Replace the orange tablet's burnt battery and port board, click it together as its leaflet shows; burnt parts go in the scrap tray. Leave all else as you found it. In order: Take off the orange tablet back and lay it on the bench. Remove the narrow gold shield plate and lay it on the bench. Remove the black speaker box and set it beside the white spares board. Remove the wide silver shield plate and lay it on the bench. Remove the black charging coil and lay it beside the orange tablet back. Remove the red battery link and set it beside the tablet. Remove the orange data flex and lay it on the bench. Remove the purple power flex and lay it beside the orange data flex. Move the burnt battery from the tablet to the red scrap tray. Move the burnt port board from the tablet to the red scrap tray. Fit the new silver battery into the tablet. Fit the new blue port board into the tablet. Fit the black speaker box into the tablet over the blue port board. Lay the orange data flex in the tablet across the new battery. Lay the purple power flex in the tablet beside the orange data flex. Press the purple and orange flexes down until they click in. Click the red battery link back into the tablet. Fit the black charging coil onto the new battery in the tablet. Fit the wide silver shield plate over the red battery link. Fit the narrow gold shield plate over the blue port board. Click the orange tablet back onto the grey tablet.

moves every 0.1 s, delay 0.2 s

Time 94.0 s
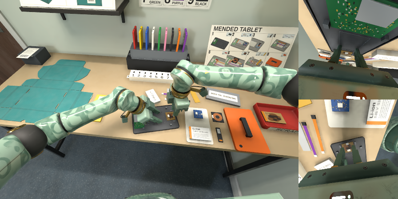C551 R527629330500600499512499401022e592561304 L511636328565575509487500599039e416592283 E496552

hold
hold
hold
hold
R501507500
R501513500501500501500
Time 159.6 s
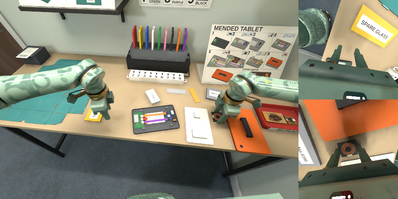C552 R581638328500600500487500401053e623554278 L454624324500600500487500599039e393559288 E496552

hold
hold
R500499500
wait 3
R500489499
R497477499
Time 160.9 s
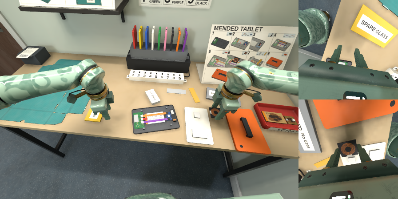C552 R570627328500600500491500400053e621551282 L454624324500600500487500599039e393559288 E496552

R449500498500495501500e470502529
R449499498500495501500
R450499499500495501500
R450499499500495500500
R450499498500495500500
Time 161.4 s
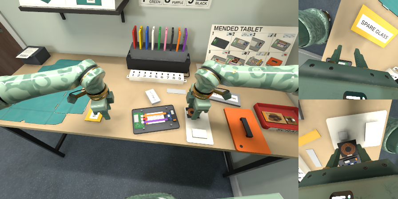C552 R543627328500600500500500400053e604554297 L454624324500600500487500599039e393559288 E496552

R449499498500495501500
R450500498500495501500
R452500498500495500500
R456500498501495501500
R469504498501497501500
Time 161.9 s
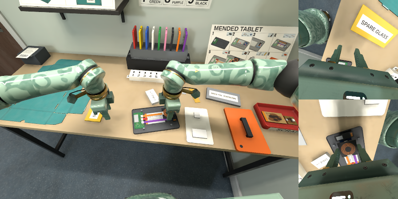C552 R516627328501600499510499400053e582557308 L454624324500600500487500599039e393559288 E496552

R484509499
R494507500500499500500
hold
hold
hold
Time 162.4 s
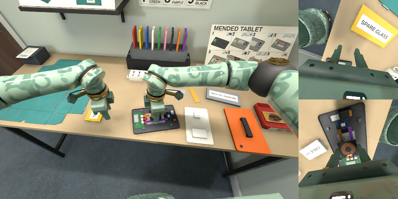C552 R507630327500600500513500401053e574559309 L454624324500600500487500599039e393559288 E496552

hold
R501505499
R501510499501500501500
R500510499
R500508499
R500507500
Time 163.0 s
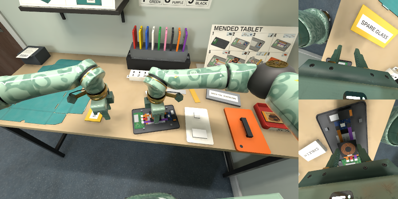C552 R507633327500600500513501401053e574561309 L454624324500600500487500599039e393559288 E496552

R500506500
R500506499
R500506499
R500509499
R500510499
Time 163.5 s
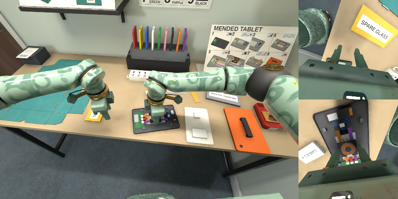C551 R507636328500600501513501401053e574563309 L454624325500600500487500599039e393559288 E496552

R500505499
R500501499
R500500499
hold
hold
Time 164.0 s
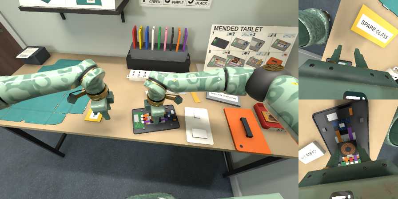C552 R507636327500600501513501401053e574563308 L454624324500600500487500599039e393559288 E496552

hold
R500500499499500500513
hold
hold
hold
R500498500
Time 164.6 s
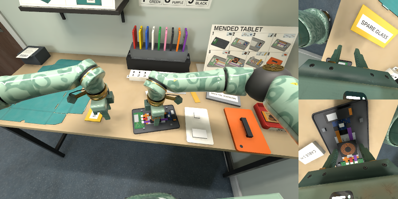C552 R507636327500600500513500401066e574563309 L454624324500600500487500599039e393559288 E496552

R501488501
R503478503500498500540
R511479514500487500540
R520486528500475499526
R527494537500468499500
R530498540500465500500
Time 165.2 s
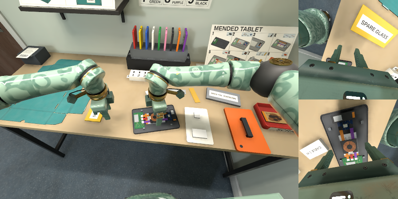C551 R510629332500600500526500404110e577556310 L454624324500600500487500599039e393559288 E496552

R531499541500464500500
R530499542501464500500
R530499542501464500500
R530500541501464499500
R529501540501465500500
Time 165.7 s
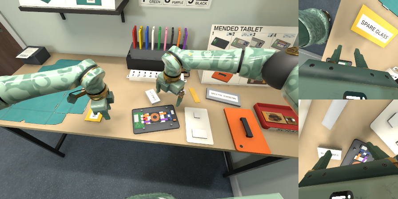C552 R525628351499600500575500434110e579552310 L454624324500600500487500599039e393559288 E496552

R526503536500467500500
R516510522500479499500
R506514508
R501511501
hold
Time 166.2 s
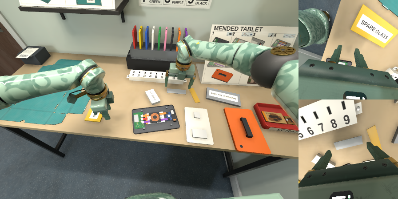C552 R539631371500600499599500487110e571555311 L454624324500600500487500599039e393559288 E496552

hold
hold
hold
R499507499
R499515498
R499515498
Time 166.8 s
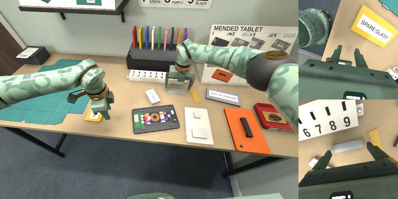C552 R539633371500600500599500487110e571555311 L454624324500600500487500599039e393559288 E496552

R499509500501500501500
R499505499
R500503499
hold
hold
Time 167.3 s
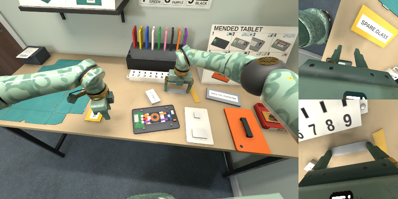C552 R538639371499600500599501487110e570559310 L454624324500600500487500599039e393559288 E496552

hold
R500501500500499500460
R500501500500499500460
R501501500500500500460
R501501500500500500490
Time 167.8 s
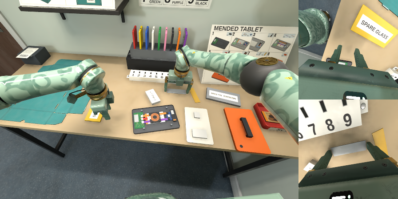C551 R538639371500600500599500488103e569559310 L454624324500600500487500599039e393559288 E496552

R501501500500500500490
R500501499500500500490
hold
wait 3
R500489499
R498478497500502500500
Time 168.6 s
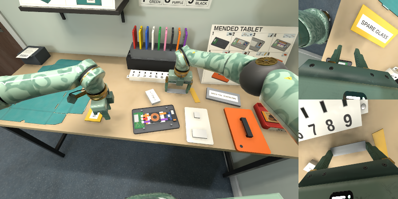C551 R538639371500600500599500487103e569559310 L454624324500600500487500599039e393559288 E496552

R490472489500509500500
R480475479500517500500
R472484471500523500500
R467494466500527501500
R465499464499529501500
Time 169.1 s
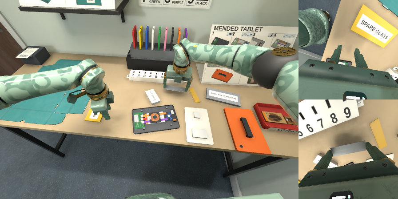C552 R534629366500600501597500474103e574552311 L454624324500600500487500599039e393559288 E496552

R464500463499530501500
R463500463499530500500
R464500463500530500500
R464500463500530501500
R464500463499529501500
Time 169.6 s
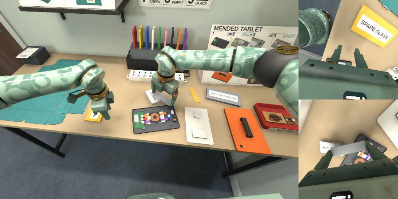C552 R513628346500600501566500425103e572553311 L454624324500600500487500599039e393559288 E496552

R465499464499528501500
R468500467500526500500
R477504477500519500500
R488508486499511500500
R495506494499505501500
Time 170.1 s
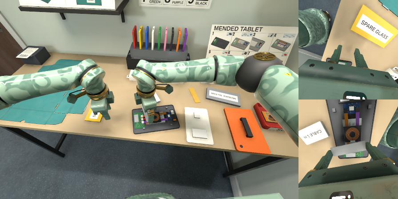C552 R495628327500600501520501402103e562558311 L454624324500600500487500599039e393559288 E496552

hold
hold
hold
hold
R501505500
R501510501
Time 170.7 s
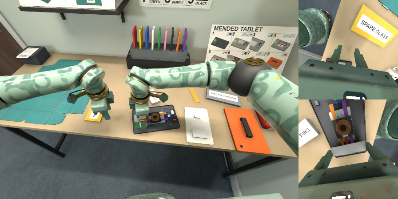C552 R493630325500600500514500401103e561560311 L454624324500600500487500599039e393559288 E496552

R501511501501500499500
R500508500
R500507499
R500506499
R500506500
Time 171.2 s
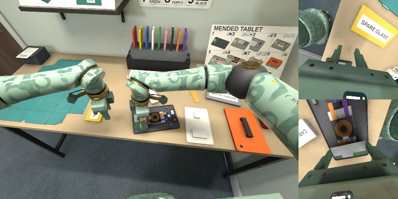C552 R493635326500600501514501401103e560563310 L454624324500600500487500599039e393559288 E496552

R500507500
R501509500
R501510500
R501505500
R501500500
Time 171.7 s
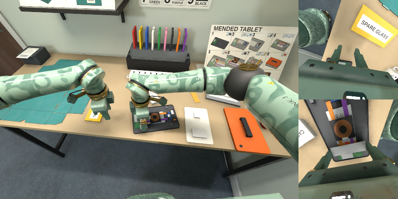C551 R493636326500600501514501401103e560563310 L454624325500600500487500599039e393559288 E496552

hold
R500499500
hold
hold
hold
R500499500500500500510
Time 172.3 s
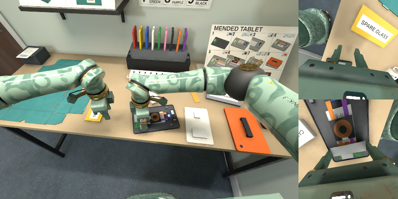C552 R493636326500600501514501401103e560563310 L454624324500600500487500599039e393559288 E496552

hold
hold
hold
R501494499
R502482500
R511478506
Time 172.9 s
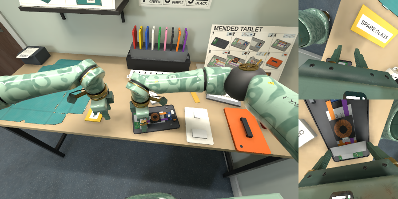C552 R493636326500600500514500401110e560563310 L454624324500600500487500599039e393559288 E496552

R527483515
R539491522
R545496525
R546499525
R546499525e531492494
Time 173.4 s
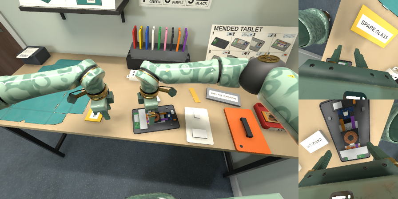C552 R505628333500600501514501401110e573557310 L454624324500600500487500599039e393559288 E496552

R546499525e527492494
R546500526
R546500526
R546500525
R546499525
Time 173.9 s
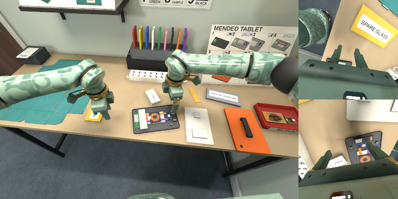C552 R528628345500600500514500401110e586554307 L454624324500600500487500599039e393559288 E496552

R546499525
R545500525
R543502524500500499500
R533506518
R517513509
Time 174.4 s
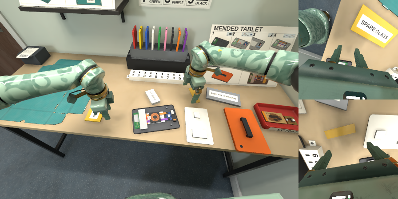C552 R555628360500600500514500401110e595553303 L454624324500600500487500599039e393559288 E496552

R505513502
R500507500
hold
hold
hold
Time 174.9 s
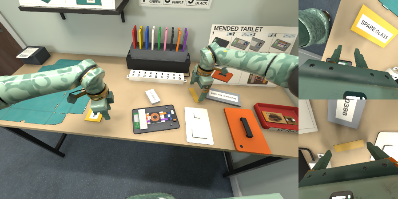C552 R562633364500600500514500401110e594556303 L454624324500600500487500599039e393559288 E496552

hold
R499507499
R499514498
R499513499
R500508500500500501500
R500505499
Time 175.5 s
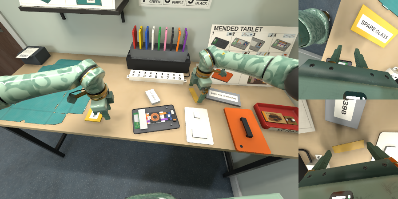C552 R562637363500600500514500401110e593558303 L454624324500600500487500599039e393559288 E496552

R499503499
hold
R500500500
R500500500500500500460
R500500500500500500460
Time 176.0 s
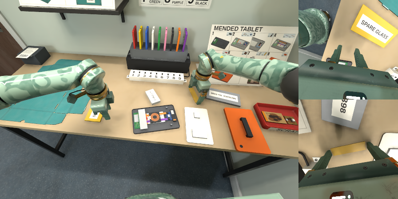C552 R562639363500600500514500401110e592559303 L454624324500600500487500599039e393559288 E496552

R500500499500500500460
R500500499500500500490
R500500500500500500490
R500500500500500500490
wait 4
R500490499
R499479498
